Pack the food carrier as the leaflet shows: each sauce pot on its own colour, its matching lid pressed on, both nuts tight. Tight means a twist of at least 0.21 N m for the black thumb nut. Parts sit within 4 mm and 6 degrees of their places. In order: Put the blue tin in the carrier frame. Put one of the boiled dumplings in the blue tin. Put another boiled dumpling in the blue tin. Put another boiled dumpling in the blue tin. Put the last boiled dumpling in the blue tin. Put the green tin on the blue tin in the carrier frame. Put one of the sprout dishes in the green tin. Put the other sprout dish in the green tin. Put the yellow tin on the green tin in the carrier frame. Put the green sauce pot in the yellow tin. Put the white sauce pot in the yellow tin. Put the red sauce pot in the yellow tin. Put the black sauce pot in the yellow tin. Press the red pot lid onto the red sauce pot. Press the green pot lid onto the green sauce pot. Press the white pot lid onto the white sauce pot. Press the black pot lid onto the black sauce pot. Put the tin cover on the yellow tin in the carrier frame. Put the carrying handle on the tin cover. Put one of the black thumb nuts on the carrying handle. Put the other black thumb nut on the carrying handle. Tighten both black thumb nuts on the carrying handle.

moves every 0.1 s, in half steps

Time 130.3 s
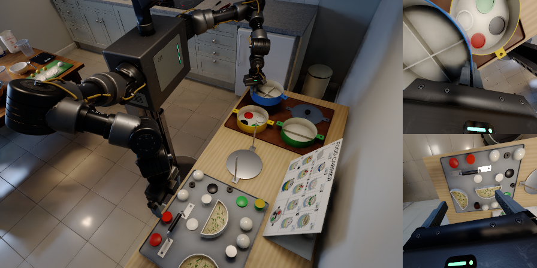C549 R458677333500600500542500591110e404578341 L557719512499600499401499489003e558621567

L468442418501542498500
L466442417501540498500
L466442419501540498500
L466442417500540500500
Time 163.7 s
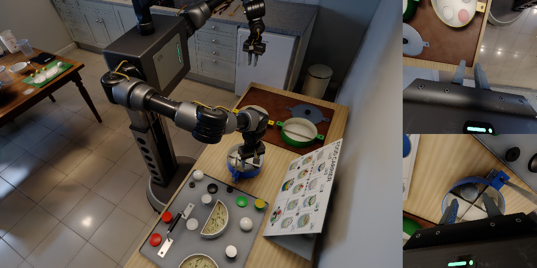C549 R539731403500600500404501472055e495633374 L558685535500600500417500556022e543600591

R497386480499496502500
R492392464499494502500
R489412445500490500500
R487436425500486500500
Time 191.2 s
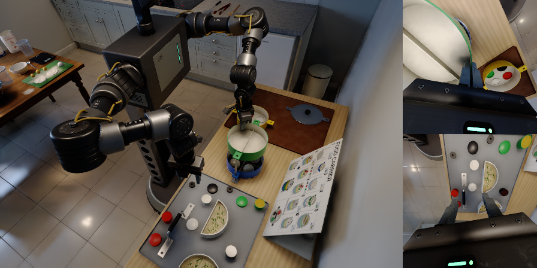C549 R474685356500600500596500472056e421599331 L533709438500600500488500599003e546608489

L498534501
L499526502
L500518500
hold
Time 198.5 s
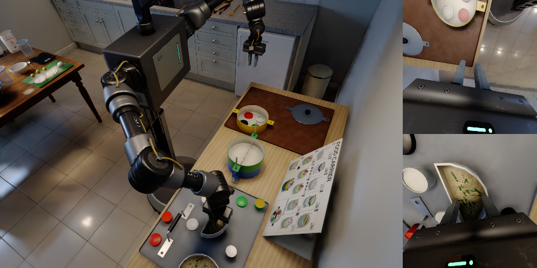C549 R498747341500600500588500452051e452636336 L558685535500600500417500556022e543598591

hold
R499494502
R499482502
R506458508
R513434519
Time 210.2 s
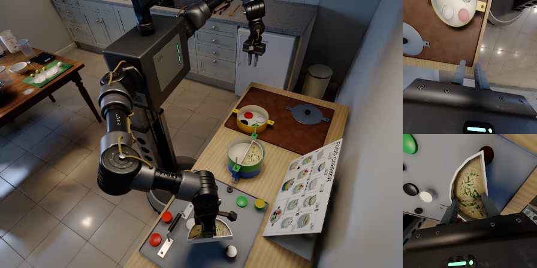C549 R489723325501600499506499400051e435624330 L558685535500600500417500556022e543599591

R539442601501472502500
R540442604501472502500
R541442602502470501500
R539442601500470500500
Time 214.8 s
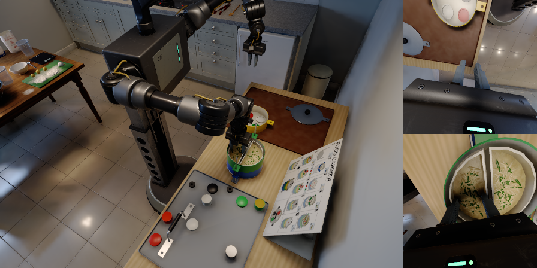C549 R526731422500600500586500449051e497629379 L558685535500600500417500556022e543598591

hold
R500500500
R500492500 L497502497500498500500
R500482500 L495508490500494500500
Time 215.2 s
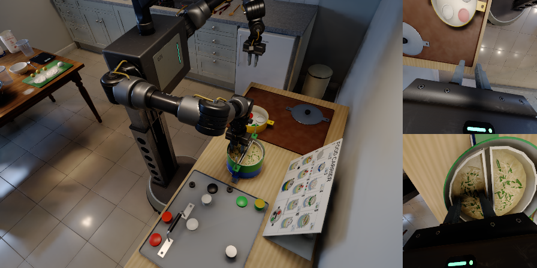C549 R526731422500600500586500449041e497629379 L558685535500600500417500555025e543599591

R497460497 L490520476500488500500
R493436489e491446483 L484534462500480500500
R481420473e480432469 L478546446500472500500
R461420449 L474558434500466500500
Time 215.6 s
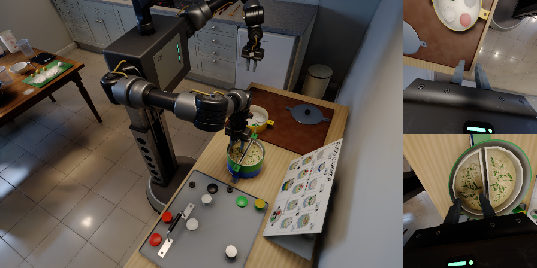C549 R525720420500600500586500449041e495620375 L555691528500600501410500544025e548600584

R444430429 L472562427498464499500
R435444416 L468566424498462499500e543530411
R432450413 L468566424498460499500e539532409
R430452413 L470566426500460500500
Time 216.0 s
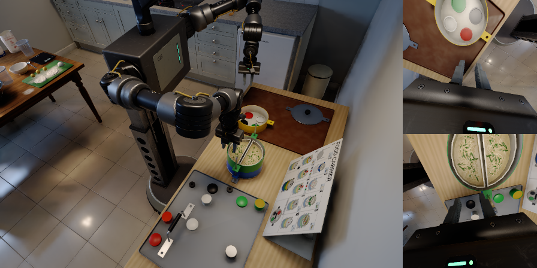C549 R513707405501600500586499449041e483610360 L549704513500600500402500520025e557606566

R429452415 L469568428500462500500
R431452415 L469566428498462499500
R432452413e398464435 L470566426498460499500
R430450413e394464444 L470566426498460499500
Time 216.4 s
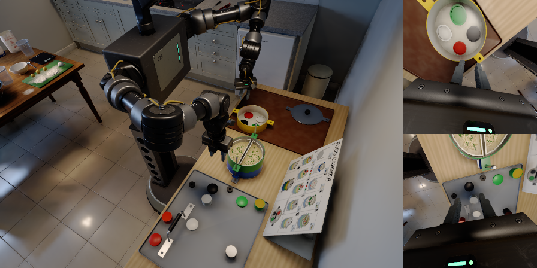C549 R499698387501600500586500449041e464603345 L543718499500600500400500492025e562616547

R431450415 L471564429500462500500
R430452413 L472562433500464500500
R433458416 L477554443499470498500
R431464415e386492469 L483548459499480498500
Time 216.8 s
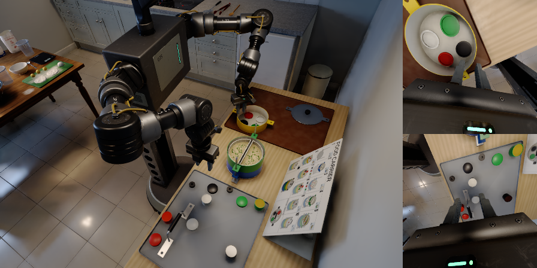C549 R486688370501600500586500449041e440599335 L538730486500600500405500468025e562627530

R439474424e400488479 L490536476498488499500
R451486440e424492488 L497524491
R466494459e450498494 L500514500
R480498475
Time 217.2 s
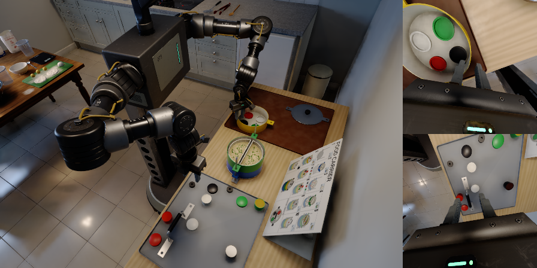C549 R475685358500600500586500449041e423598332 L536736482500600500407500463025e562632527

R491498487
R497500495
hold
hold
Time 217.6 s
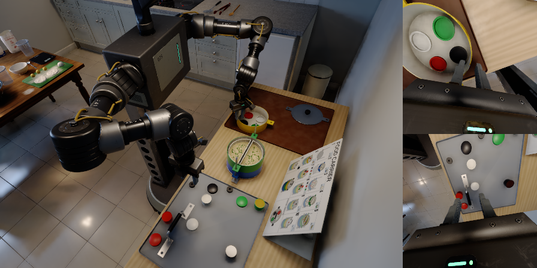C549 R474685356500600500586500449041e422598331 L536736483500600500407500463025e562633527

hold
L500500500
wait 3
L500508500
L500518500
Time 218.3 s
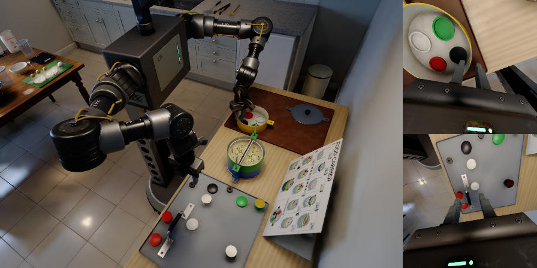C549 R474685356500600500586500449041e422598331 L536737482500600500407500463025e562633527

L500534500
L500544500e495526488
R502500501 L498546499e493532488
L500536500
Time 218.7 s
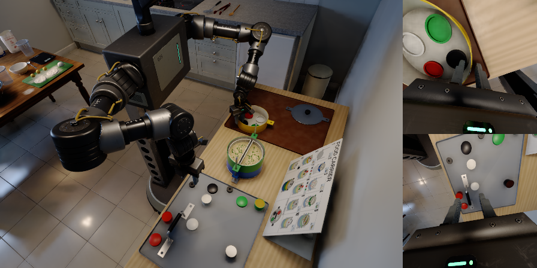C549 R474685356500600500586500449041e422598331 L536745482500600500407500464025e561638525

L498524499500500500500
L499514502
L500508500
hold
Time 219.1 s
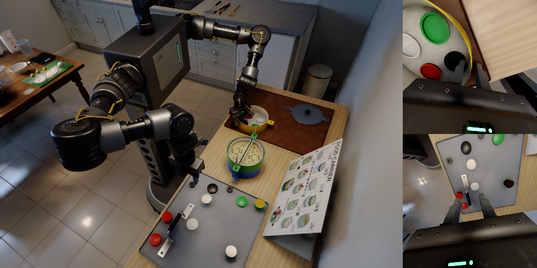C549 R474685356500600500586500449041e422598331 L536748482500600500407500464025e560641525

L500500500
hold
hold
L500500500500500500475
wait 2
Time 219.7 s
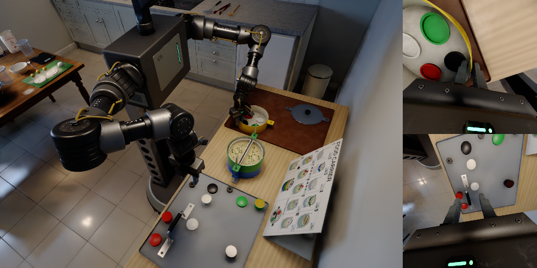C549 R474685356500600500586500449041e422598331 L536748482500600500407500463008e560641525

hold
hold
hold
L500492500
L499482502
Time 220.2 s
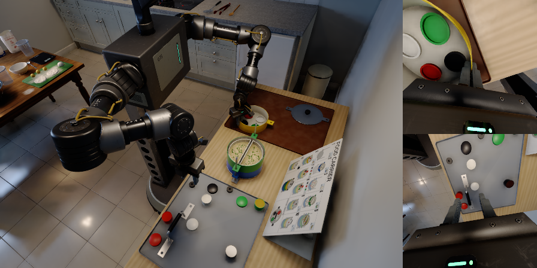C549 R474685356500600500586500449041e422598331 L536748482500600500407500464003e560641525

L500458500
L500432500501502498500
R498498501 L500404492501508498500
L497390482501516498500
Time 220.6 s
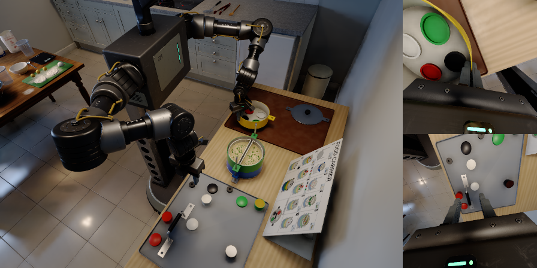C549 R475685356500600500586500449041e422598331 L536736482499600499406499465003e562632526

L493384473501526498500e496404478
L492384464501534498500e490400470
L493386460502540499500e484402468
L494388457502542501500e480406469
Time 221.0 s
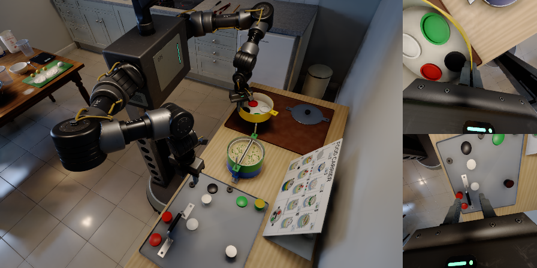C549 R474685356500600500586500449041e422598331 L535713476500600500401500486003e560613522

L492400458500540500500e478418475
L492412458501540498500e477428472
L491428460501540498500e476442470
L492442458501542498500e477452470
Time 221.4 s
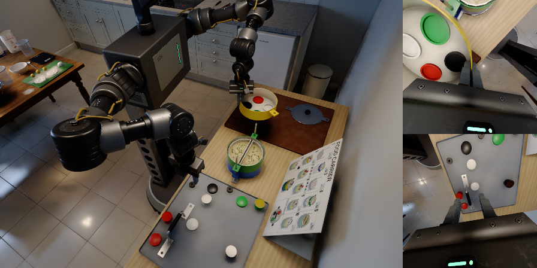C549 R474685356500600500586500449041e422598331 L533695467500600500401500514003e556599517

L492454456498540499500e479464471
L494464457500540500500e480472467
L494472457500540500500e481478465
L492482458499540498500e480482463
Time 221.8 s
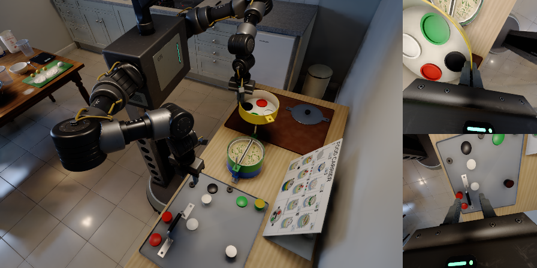C549 R474685356500600500586500449041e422598331 L532688459499600501409499541003e552593511

L492488458499540498500
L491492460499540498500
L492496458499540498500
L492498458499540498500
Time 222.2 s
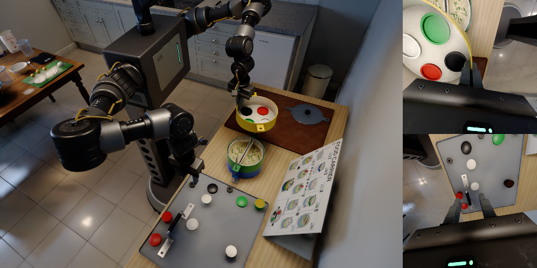C549 R474685356500600500586500449041e422598331 L530686450500600500424500565003e548591503

L492500458499540498500
L493500458498540499500
L493504458498540499500
L492508458499540498500
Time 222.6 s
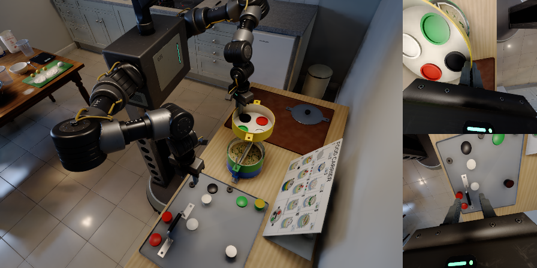C549 R474685356500600500586500449041e422598331 L529687443500600500443499582003e545591496

L492520464499534498500
L495534476498524499500
L498540487498512499500
L499532496498506499500
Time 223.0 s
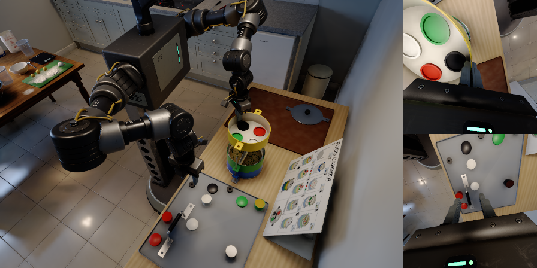C549 R474685356500600500586500449041e422598331 L527693436500600501462499592003e542595489

L501516498
hold
hold
hold
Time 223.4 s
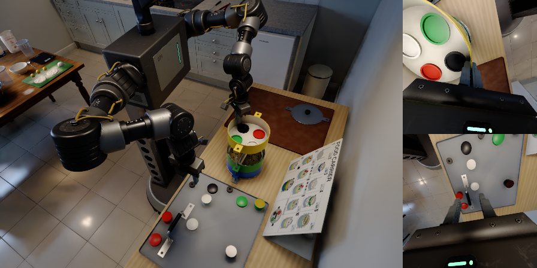C549 R474685356500600500586500449041e422598331 L527695436500600500463500593003e542597489

hold
L499510502
L498524501
L498546501
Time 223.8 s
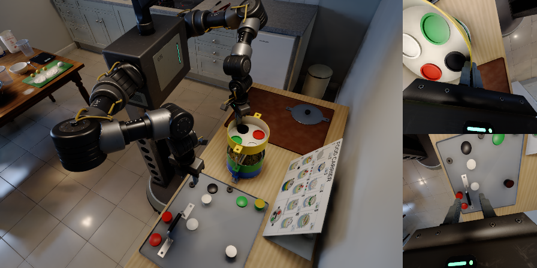C549 R474685356500600500586500449041e422598331 L527698436500600500463500593003e543599488

L500560500
L499560502
L500548500
L500538500
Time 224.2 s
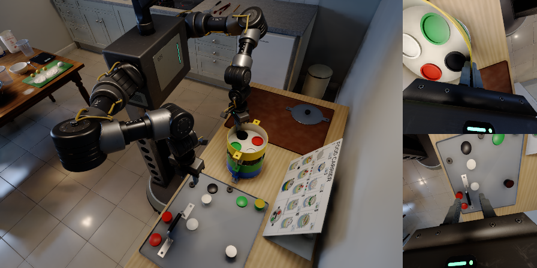C549 R474685356500600500586500449041e422598331 L527709436500600501463500593003e544607486

L498532499
L499526502
L500518500
hold
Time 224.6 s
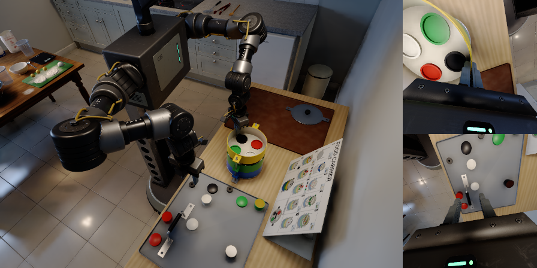C549 R474685356500600500586500449041e422598331 L527715436500600500462500593003e544611485

hold
hold
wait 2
L500506500
L500516500
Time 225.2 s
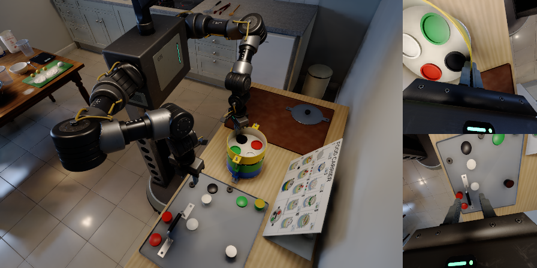C549 R474685356500600500586500449041e422598331 L527715436500600500462500593003e544612485

L500518500
L500514500
hold
hold
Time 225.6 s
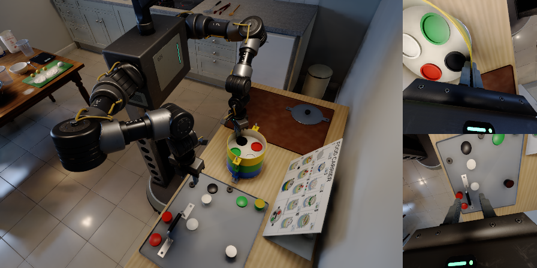C549 R474685356500600500586500449041e422598331 L527718436500600500462500593003e544614484

hold
hold
R500500500500500500514 L500504500500500500519
hold
hold
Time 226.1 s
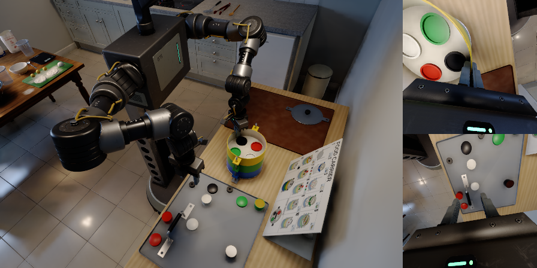C549 R474685356500600500586500449055e422598331 L527719436500600500462500593011e544614484

L500502500
hold
hold
R504502501500502500500 L499492502
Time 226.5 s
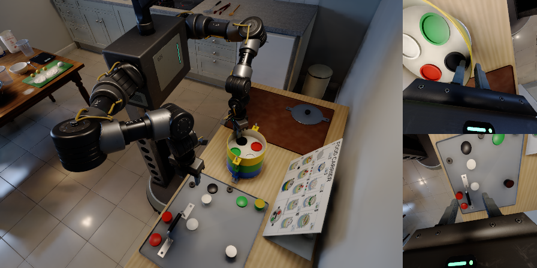C549 R474685356500600500586500449055e422598331 L527719436500600500462500593022e544615484

R514510502500504500500 L499482502
R531522501500508500500 L501464502
R551538503500514500500 L503442505e500448515
R572552503500520500500 L508428521500496500500
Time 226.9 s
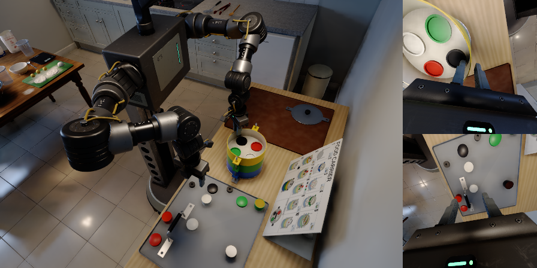C549 R480689356500600500583500444055e428599332 L527712437500600500463500593022e544609486

R586562505500524500500 L515430548500492500500
R594568505500526500500 L525444576500486500500
R600570507498526499500 L532462597500484500500
R600570507499526498500 L533476606501482502500
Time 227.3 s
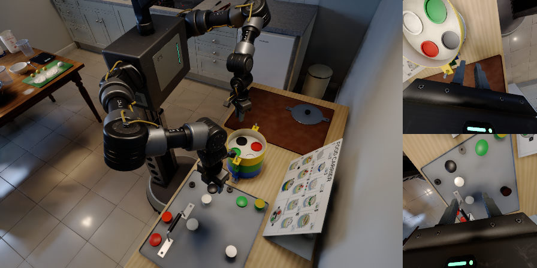C549 R498702357499600500573501431055e448606336 L531701449501600499455501589022e549599499

R598570506499526498500 L533482608501482502500
R595570503501528498500e588548541 L533480608502480501500
R597570504501528498500e588550549 L533480606500482500500e519474606
R598570502499528498500 L533480608500482500500e513476610
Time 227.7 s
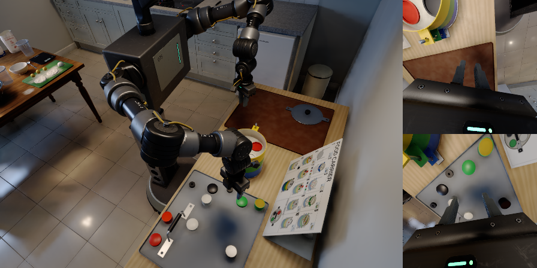C549 R517716357499600501558501419055e466616344 L538697471500600499444501583022e556595521

R597570504499526498500 L533480608502482501500
R595568503498526499500 L532480610502480501500
R593566504498526499500 L533480608502480501500
R580560503499522498500 L533480606500482500500
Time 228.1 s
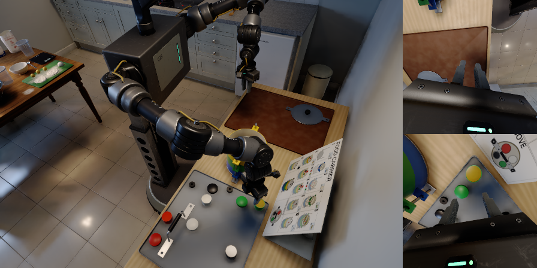C549 R536730358499600500543501410055e483629358 L544693492500600500434500575022e556593544

R560550503499516498500 L533480608500482500500
R535538500499510498500 L531478607502482501500e473494619
R517526499 L531478607502482501500e466496615
R505516497 L530480605502482501500e461502610
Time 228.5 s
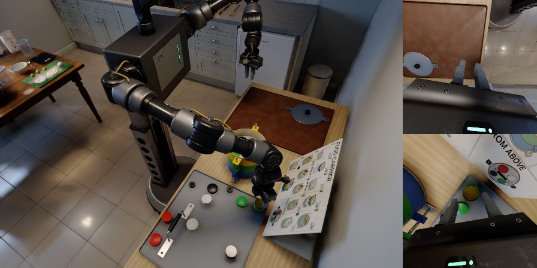C549 R544738359500600500535500406055e491639369 L550689511500600500426500567022e552592569

L529482600502482501500e459510605
L525484585502484501500
L523486565501488498500
L516490544501492498500
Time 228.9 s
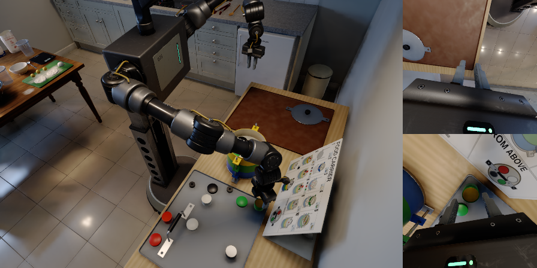C549 R545739359500600500535500406055e491639369 L556686531500600499418500558022e544595587

R499500498 L509494528
L502498513502498501500
hold
hold
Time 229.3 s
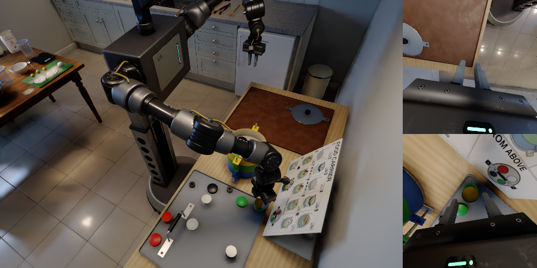C549 R544739358500600500535500406055e490639369 L557685535500600500417500556022e542596590

hold
R500512500
R502524501
R502540501
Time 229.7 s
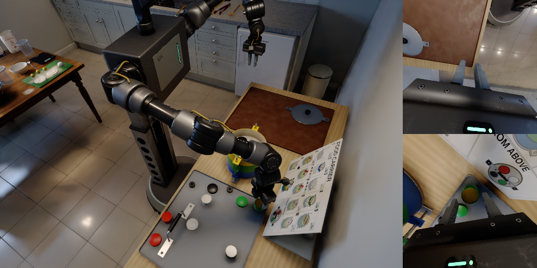C549 R545742358500600500535500406055e491641370 L557685535500600500417500556022e542595590

R502544499
R500540500e505544526
R500524500e505532518
R500510500
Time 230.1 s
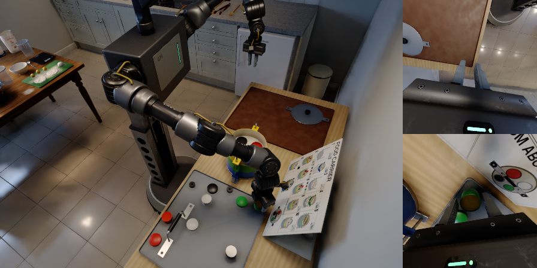C549 R545749358500600500535500406055e492649375 L558685535500600500417500556022e542595590

hold
L500498500
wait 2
R500500500500500500460
R498500499500500500460
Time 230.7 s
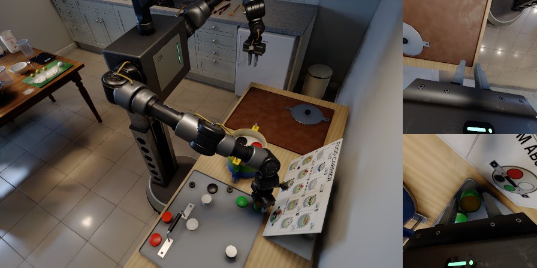C549 R545749358500600500535500406055e492650375 L558685535500600500417500556022e542595590

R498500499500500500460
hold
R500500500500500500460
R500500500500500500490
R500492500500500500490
